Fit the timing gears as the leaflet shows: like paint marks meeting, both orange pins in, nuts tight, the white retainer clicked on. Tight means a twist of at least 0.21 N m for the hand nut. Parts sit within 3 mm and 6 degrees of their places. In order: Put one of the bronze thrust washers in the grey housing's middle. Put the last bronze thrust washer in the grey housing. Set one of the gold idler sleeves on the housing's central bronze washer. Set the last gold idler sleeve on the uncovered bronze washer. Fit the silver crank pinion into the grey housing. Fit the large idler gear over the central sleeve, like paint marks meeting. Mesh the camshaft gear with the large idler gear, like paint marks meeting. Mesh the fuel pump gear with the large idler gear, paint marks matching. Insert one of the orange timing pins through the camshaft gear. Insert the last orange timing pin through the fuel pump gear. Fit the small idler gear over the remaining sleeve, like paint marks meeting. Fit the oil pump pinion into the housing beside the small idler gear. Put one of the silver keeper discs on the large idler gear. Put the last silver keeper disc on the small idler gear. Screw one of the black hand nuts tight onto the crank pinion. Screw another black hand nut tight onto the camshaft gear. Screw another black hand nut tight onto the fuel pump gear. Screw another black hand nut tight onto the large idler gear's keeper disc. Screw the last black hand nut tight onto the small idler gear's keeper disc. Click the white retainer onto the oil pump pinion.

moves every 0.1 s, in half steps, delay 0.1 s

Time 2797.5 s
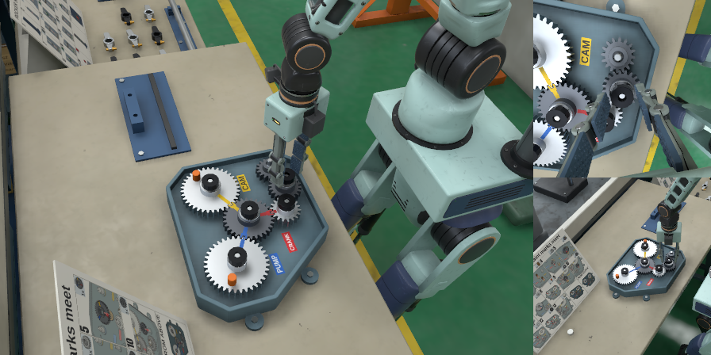C549 R524679410500600500572500570041e570535416

hold
hold
hold
hold
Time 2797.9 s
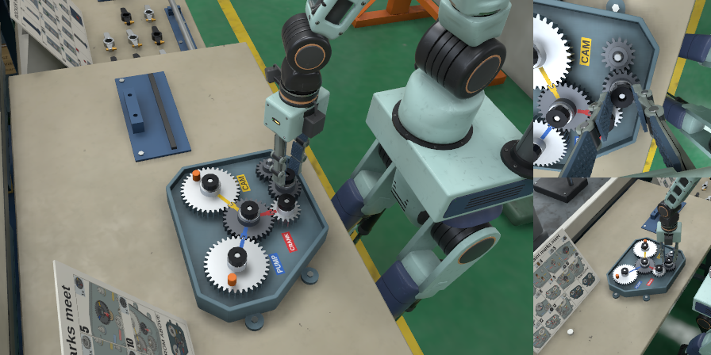C549 R524679410500600500572500570032e570535416

hold
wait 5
R500500500500500500515
R500500500500500500509
hold
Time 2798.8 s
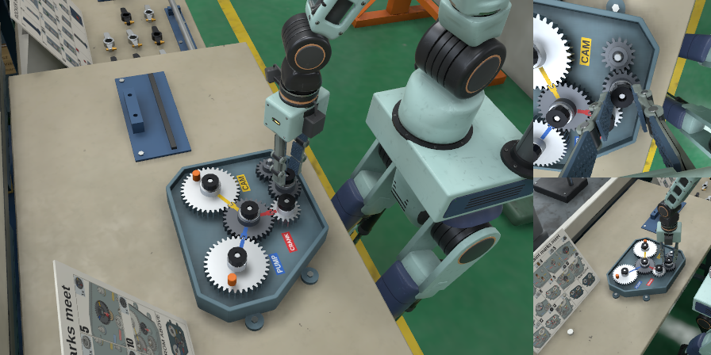C549 R524679410500600500572500570032e570535416

hold
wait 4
R500500500500500500478
hold
hold
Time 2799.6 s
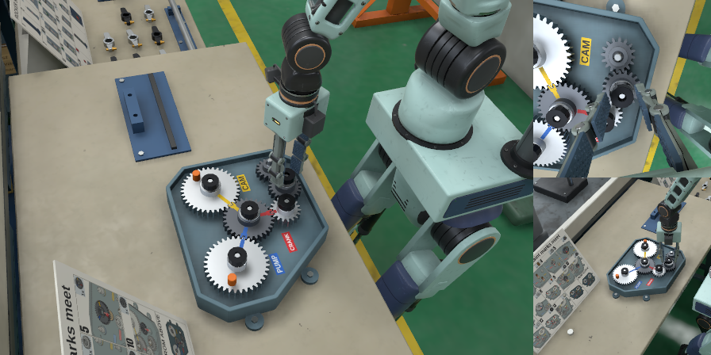C549 R524679410500600500572500570040e570535416

hold
hold
hold
hold
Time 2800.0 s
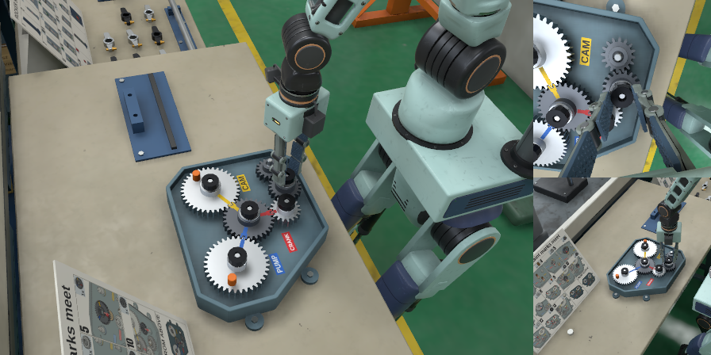C549 R524679410500600500572500570031e570535416

hold
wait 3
R500500500500500500514
R500500500500500500509
hold
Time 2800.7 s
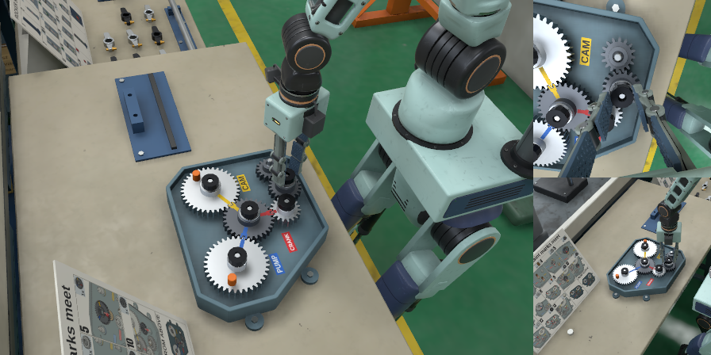C549 R524679410500600500572500570038e570535416

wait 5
R500500500500500500478
hold
hold
hold
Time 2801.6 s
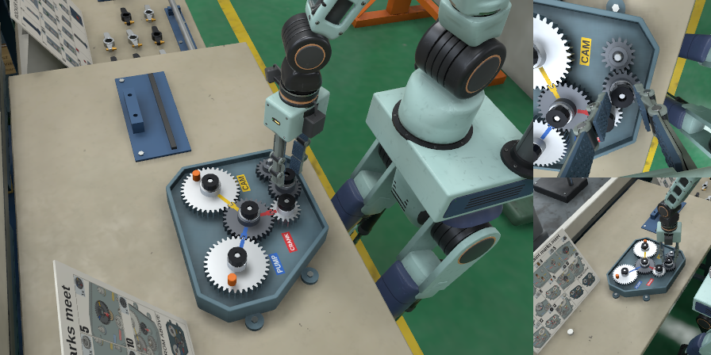C549 R524679410500600500572500570033e570535416

hold
hold
hold
hold
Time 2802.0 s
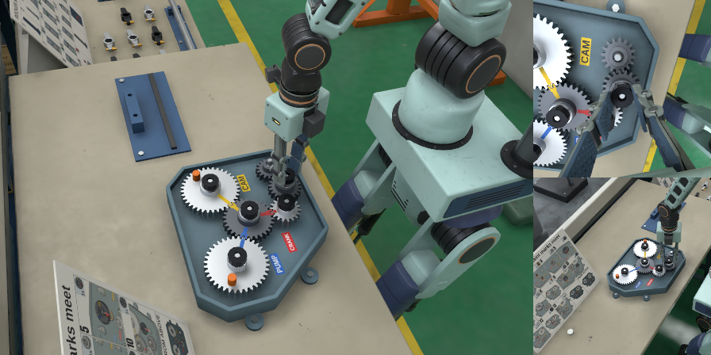C549 R524679410500600500572500570031e570535416

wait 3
R500500500500500500515
R500500500500500500509
hold
hold
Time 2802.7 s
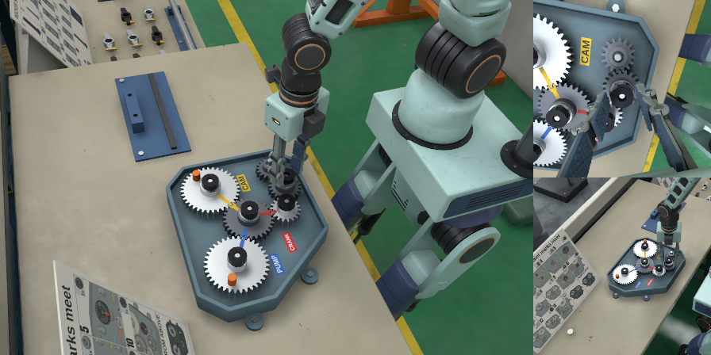C549 R524679410500600500572500570040e570535416

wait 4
R500500500500500500478
hold
hold
hold
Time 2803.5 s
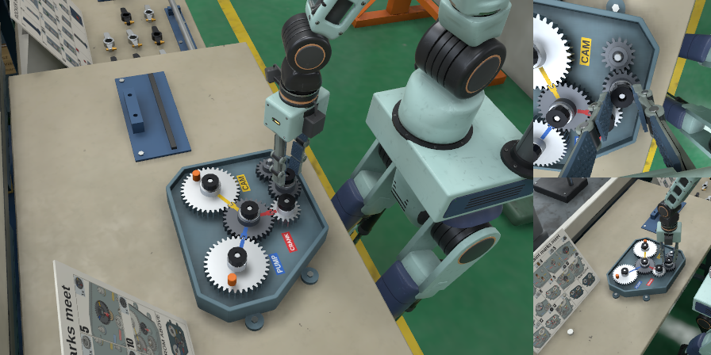C549 R524679410500600500572500570032e570535416

hold
hold
hold
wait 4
R500500500500500500514
